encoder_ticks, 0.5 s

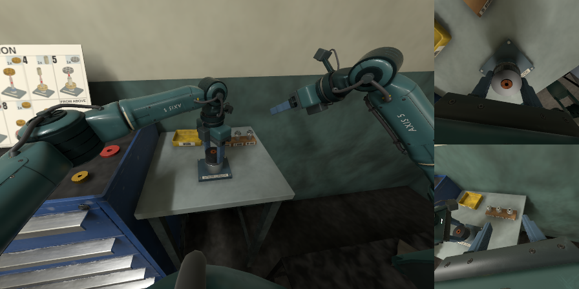R joints 58 59 -25 115 -108 82 17, 521 -274 213, 71 31 -63, 40 -91 0, 65. L joints 94 2 -85 71 -88 96 11, 489 -48 74, 1 0 -100, -84 -54 0, 57. Torso joints 301. Base. Head -7 37. Camera 116 -11 394, 80 -10 -60, -13 -99 0
2704,2724,1768,3357,822,2976,2243,65,3117,2076,1081,2850,1045,3139,2176,57,301,0,0,2048,1963,2465

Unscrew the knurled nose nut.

2704,2724,1769,3357,822,2976,2243,65,3123,2074,1073,2844,1062,3135,2899,47,301,0,0,2048,1963,2464
